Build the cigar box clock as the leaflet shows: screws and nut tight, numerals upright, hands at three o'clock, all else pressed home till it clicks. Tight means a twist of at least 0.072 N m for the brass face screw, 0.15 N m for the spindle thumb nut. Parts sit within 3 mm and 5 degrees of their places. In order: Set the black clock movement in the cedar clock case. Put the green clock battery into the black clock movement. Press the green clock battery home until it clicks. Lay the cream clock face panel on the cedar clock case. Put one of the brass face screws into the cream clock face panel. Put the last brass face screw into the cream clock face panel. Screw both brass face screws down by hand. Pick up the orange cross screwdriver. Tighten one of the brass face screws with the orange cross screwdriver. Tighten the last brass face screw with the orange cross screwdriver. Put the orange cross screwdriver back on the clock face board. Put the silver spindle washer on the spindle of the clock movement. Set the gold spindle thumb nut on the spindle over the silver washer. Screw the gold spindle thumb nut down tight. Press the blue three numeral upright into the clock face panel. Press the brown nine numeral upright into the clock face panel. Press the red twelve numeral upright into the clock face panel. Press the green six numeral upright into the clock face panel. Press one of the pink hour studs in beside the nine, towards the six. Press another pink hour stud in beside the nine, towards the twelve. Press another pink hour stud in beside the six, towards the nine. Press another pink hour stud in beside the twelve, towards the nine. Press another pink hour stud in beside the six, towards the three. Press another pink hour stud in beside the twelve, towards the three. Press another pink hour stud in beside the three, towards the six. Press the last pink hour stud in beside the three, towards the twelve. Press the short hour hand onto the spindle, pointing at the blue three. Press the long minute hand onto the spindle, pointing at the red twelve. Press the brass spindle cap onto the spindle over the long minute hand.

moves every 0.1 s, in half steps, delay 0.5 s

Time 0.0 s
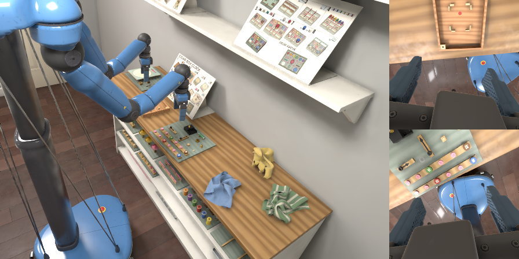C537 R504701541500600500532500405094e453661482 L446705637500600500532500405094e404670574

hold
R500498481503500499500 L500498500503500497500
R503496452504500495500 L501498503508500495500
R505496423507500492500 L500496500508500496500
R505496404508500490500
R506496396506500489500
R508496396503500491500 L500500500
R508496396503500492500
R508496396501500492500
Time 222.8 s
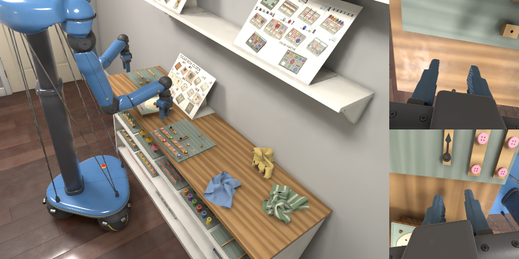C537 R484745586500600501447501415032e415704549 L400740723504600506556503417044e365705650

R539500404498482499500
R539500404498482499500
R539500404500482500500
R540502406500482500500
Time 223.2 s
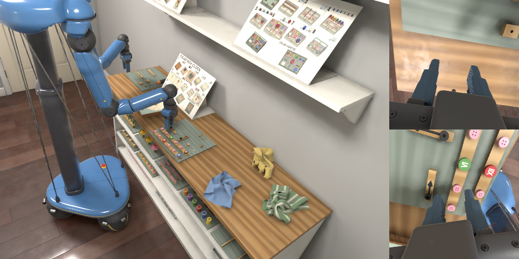C537 R492745565500600501459501409032e417704544 L400740723504600506556503417044e365706650

R537508409498482499500
R526526433498482499500
R516540461498486499500
R507528486498492499500
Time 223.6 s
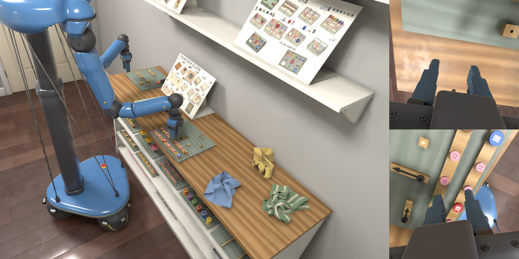C537 R502745540500600501474501403032e424702539 L400740723504600506556503417044e365706650

R501508496
hold
hold
R501514503
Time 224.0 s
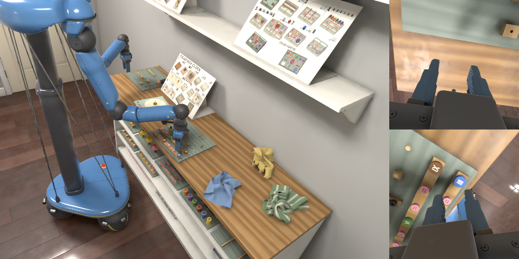C537 R508749526500600501486501401032e429700535 L400740723504600506556503417044e365706650

R502530501
R502530501
R500522500
R500512500
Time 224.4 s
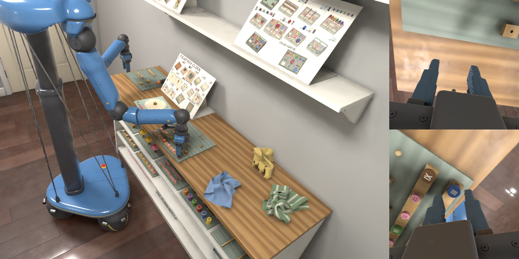C537 R508751525500600500488500401032e429700535 L400740723504600506556503417044e365706650

hold
hold
R500498500500498500468
hold
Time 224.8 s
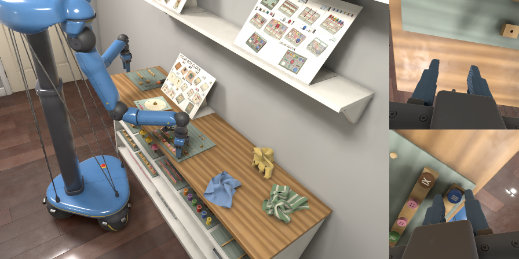C537 R508757525500600500488500401032e429700535 L400740723504600506556503417044e365706650

hold
hold
R500496500
R500474500
